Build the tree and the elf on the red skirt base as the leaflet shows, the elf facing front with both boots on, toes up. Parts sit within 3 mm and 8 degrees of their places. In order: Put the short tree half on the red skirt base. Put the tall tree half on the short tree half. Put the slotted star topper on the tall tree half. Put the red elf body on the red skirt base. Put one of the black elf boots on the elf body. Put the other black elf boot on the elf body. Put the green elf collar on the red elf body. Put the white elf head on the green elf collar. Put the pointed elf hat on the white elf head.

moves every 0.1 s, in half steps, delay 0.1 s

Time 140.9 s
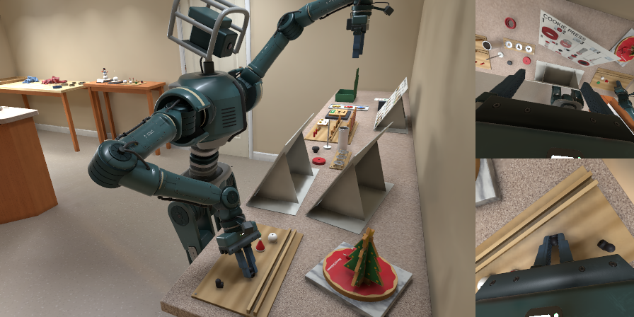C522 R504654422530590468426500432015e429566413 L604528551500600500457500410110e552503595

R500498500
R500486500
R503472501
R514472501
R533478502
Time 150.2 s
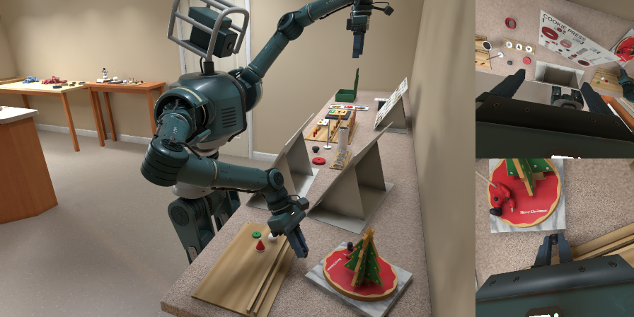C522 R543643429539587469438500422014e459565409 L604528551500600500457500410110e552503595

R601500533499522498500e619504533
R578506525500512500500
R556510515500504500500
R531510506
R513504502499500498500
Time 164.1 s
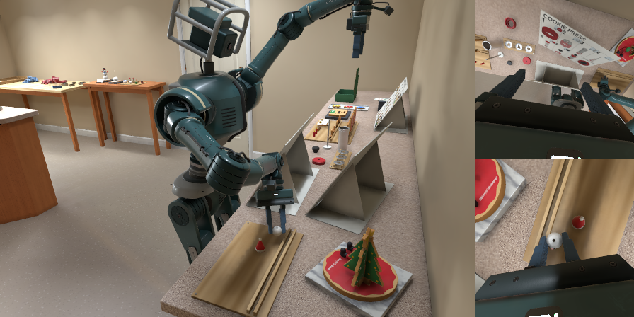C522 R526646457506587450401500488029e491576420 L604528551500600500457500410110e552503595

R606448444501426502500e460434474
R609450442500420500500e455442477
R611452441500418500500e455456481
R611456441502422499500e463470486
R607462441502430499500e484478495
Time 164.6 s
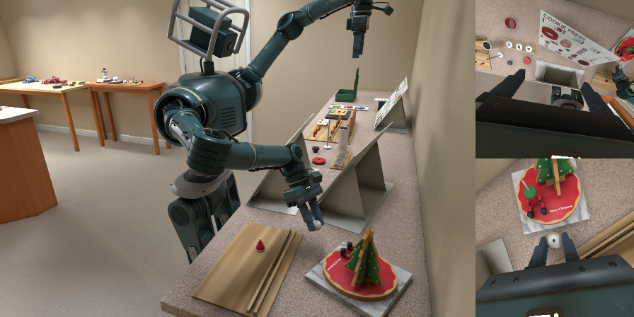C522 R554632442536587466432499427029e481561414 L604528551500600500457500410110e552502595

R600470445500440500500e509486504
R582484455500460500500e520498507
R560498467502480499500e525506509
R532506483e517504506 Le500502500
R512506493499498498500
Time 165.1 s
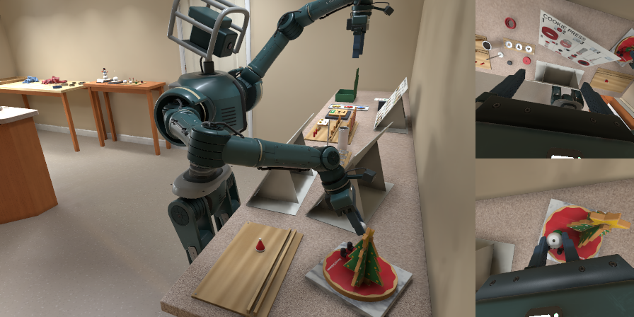C522 R578626429547587486471500404029e483559415 L605528551500600500457500410110e552502596

hold
hold
hold
hold
R499512503
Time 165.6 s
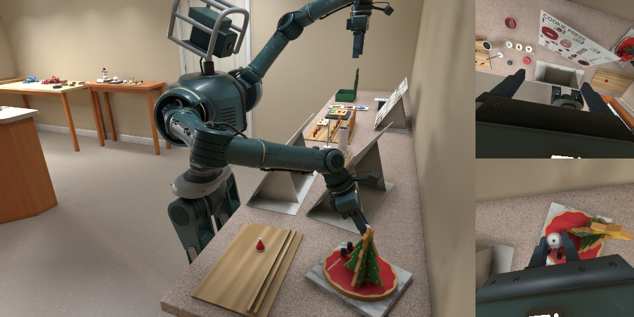C522 R580626428548586486472500404029e484559415 L604528551500600500457500410110e552503595

R497524504
R499530503
R500530500
R499538503
R502540504
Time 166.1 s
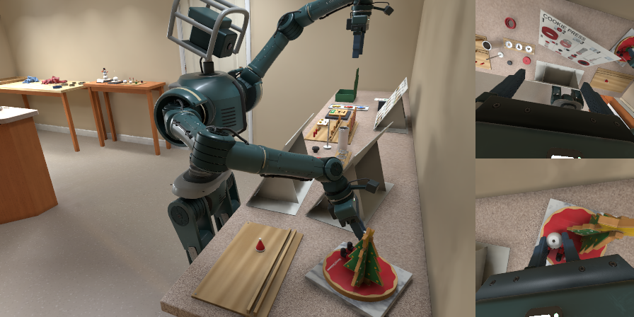C522 R579633428548586485471500404029e484561415 L604528551500600500457500410110e552503595

R502530504
R502512504
R502504504
hold
R502502504500500500497
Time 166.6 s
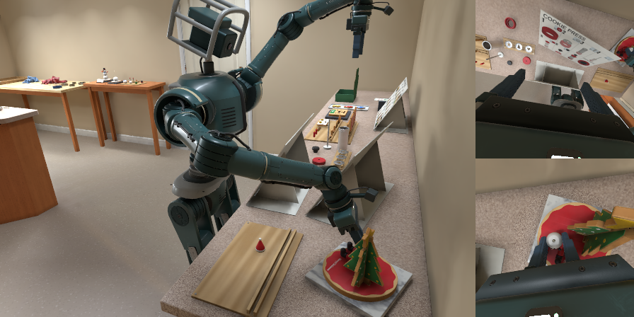C522 R580638428548586485471500404029e486564416 L604528551500600500457500410110e552503595

hold
hold
hold
R502500504503498501514
hold
R501500502500500500500
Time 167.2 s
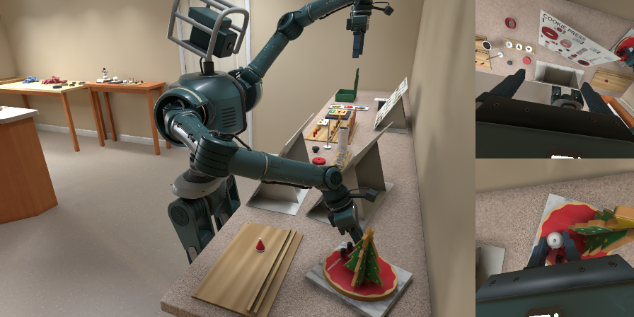C522 R580638428548587486472500404036e486564416 L604528551500600500457500409110e552503595

hold
R496490500
R492476502500498500500
R482470508500492500500
R467478514500482500500
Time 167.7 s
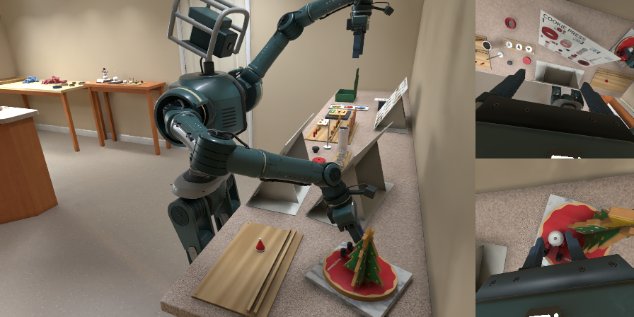C522 R578635429548587486473500404042e485563415 L605528551500600500457500410110e552503595

R440490524500468500500e441486480
R412502535500454500500e413490475
R391508542503442501500e396498477
R377514545503436501500e386504483 Le499498503
R370516547501434502500
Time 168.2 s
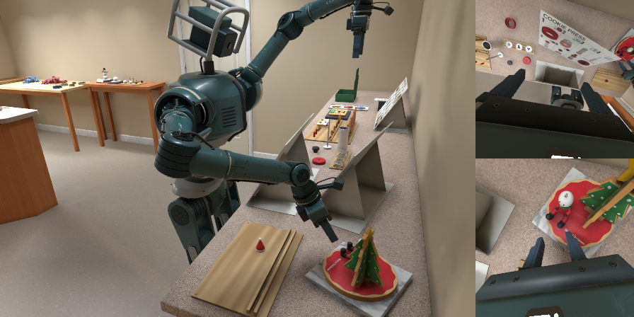C522 R557634437550587506512500401042e466561410 L604528551500600500457499410110e552502595

R368520546501432502500
R368522543503436501500
R374526540503442501500
R391528535501456502500
R418530525501472502500
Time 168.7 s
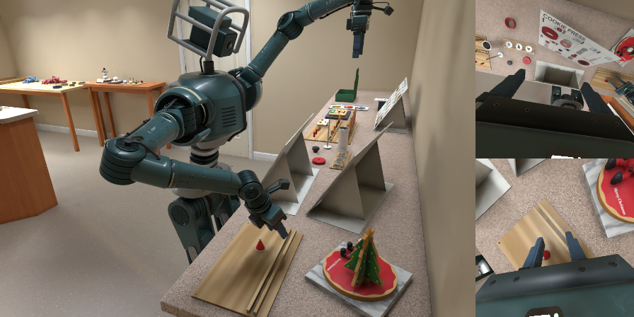C522 R522639448539587532564500423042e436564411 L604528551500600500457499410110e552502596

R450524514501486502500
R476514506
R492506502500498500500
hold
hold
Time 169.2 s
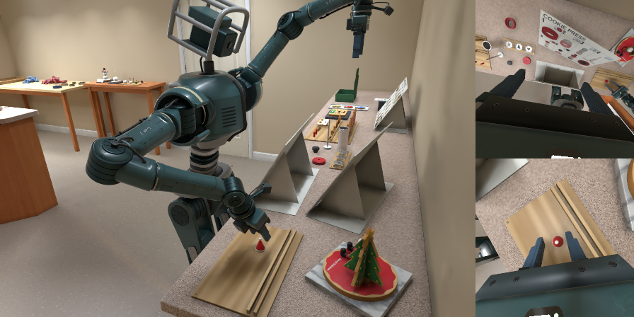C522 R513644451536587535571500429042e427565414 L604528551500600500457500410110e552502596

hold
R502516499
R501532497
R499540498
R499540498
R500532500
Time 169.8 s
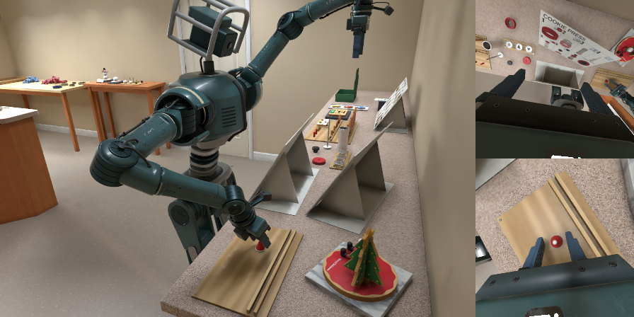C522 R513650451535587535571500429042e430565413 L604528551500600500457500410110e552502596

R500522500
R498512501
R499504498500500500481
hold
hold
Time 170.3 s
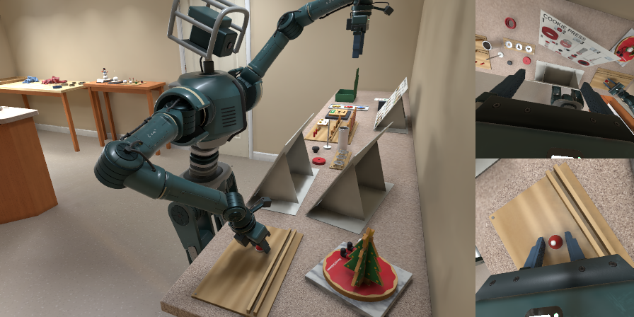C522 R513654451536586535571500429035e433566412 L604528551500600500457500410110e552502596

hold
R499500503
R501486502501502502500
R504470500500506500500
R517460493500514500500
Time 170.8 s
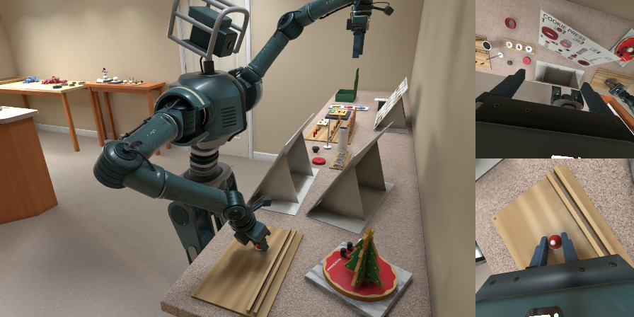C522 R513652451536587535570500429026e432566412 L605529551500600500457500409110e552502596

R533458489500526500500
R561454478498542501500
R587452470500554500500
R603454463500564500500
R610454460497572499500
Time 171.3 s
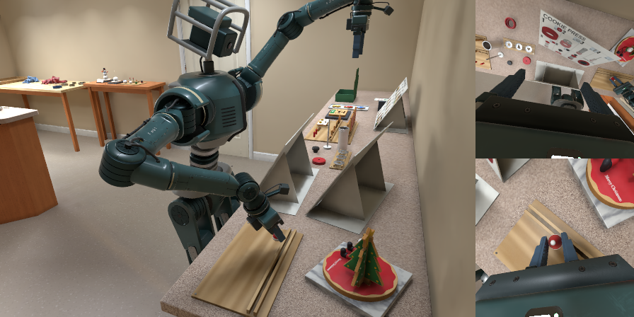C522 R528640445545587521540500409026e435565411 L604528551500600500457500410110e552502596

R612456459497576499500e601490488
R611460457499578498500e613488497
R611460457499580498500e622486506
R608464461499578498500
R606472464499574498500
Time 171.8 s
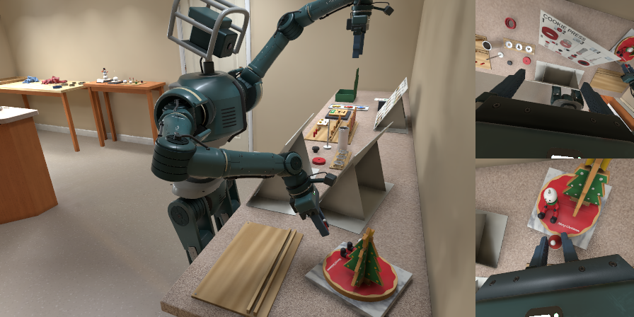C522 R558629434548587485471500404026e464563409 L604528551500600500457500410110e552503595

R597482469500568500500
R576494476500554500500
R553504484500538500500
R527508492500522500500
R510506497
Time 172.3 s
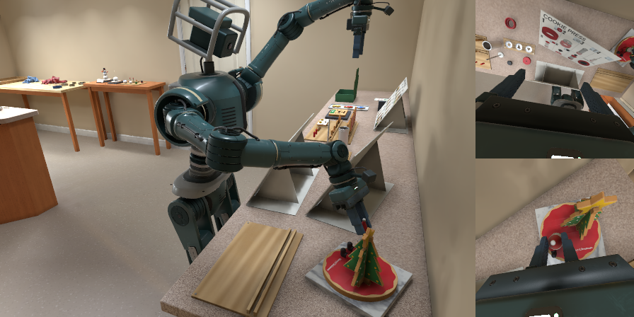C522 R580626428535587465428500430026e491563418 L605529551500600500457500410110e552503595

R501504497499502498500
hold
hold
hold
R499510498
R500518496e503498501
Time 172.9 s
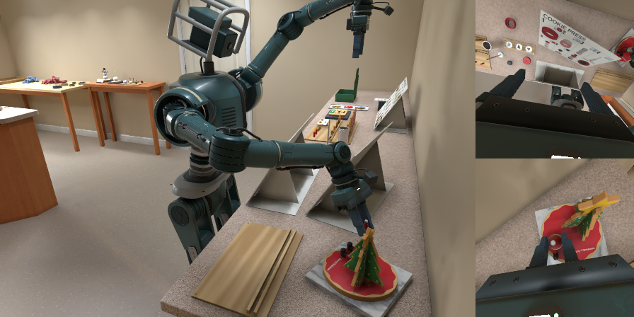C522 R580627428535587464427500432026e493564419 L604528551500600500457500410110e552503595

R501522497e504502503
R502518499
R500514500
R501510502
R501504502
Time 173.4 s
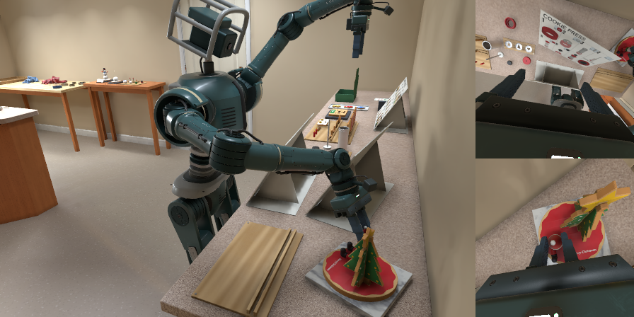C522 R580632427534587464427500432026e493565420 L604528551500600500457500410110e552503595

hold
hold
R501502502500500500514
hold
hold
hold
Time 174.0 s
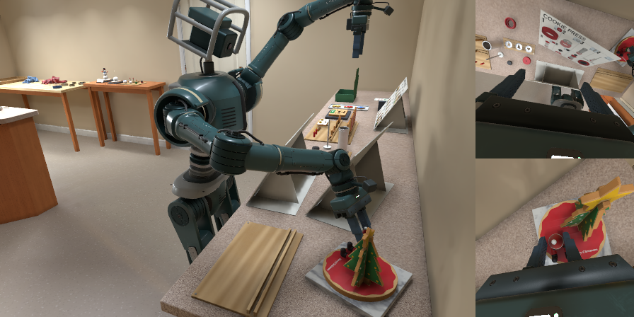C522 R580632427535586464427500432037e494565420 L604528551500600500457500410110e552503595

R498490501
R494472506
R488454511500500500530
R481442520
R470440533
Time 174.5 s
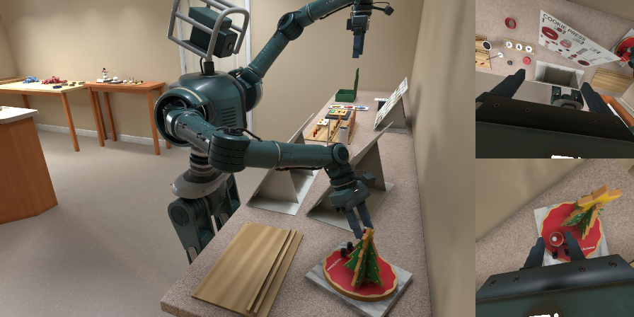C522 R578625429535586464427500432049e491561419 L605528551500600500457499410110e552503595

R458442544
R456452545
R464464538
R477476524
R491488512
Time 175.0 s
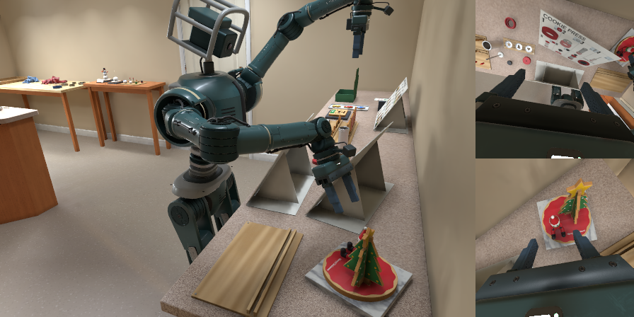C522 R569612439535586463427500432070e488557417 L604528551500600500457499410110e552503595

R496496505
hold
hold
hold
hold
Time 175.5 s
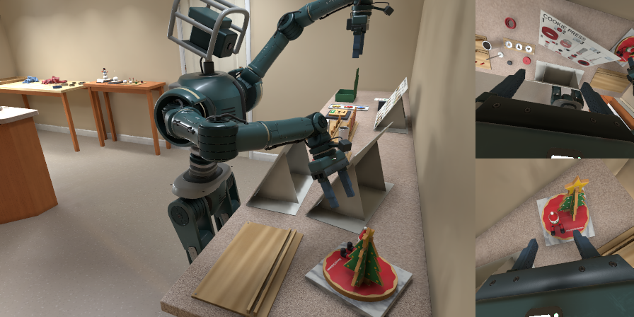C522 R567611441535586463427500432070e487556417 L604528551500600500457500410110e552503595

hold
hold
hold
hold
hold
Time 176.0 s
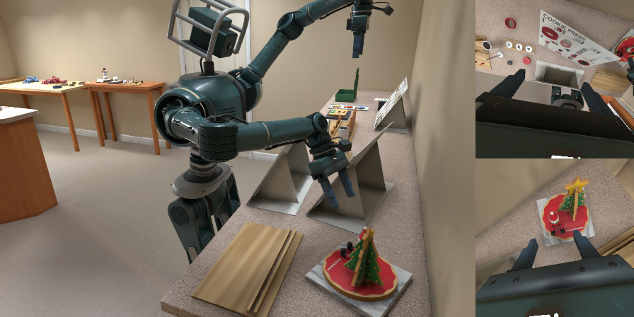C522 R567611440534586464427500432070e487556417 L604528551500600500457500410110e552503595

done
